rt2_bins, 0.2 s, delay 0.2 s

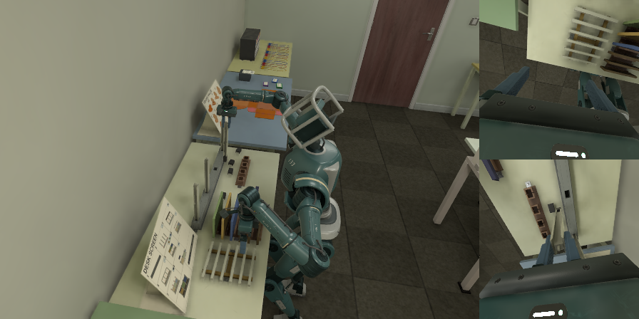R 502 -421 340, 0 0 -100, 100 -1 0, 21. L 269 419 353, 0 0 -100, 0 -100 0, 110. Base. Camera 203 1287 1342, 10 -81 -58, -99 -16 5

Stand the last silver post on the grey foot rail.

0 140 141 120 128 128 128 253 128 128 128 128 128 128 0 128 128 128
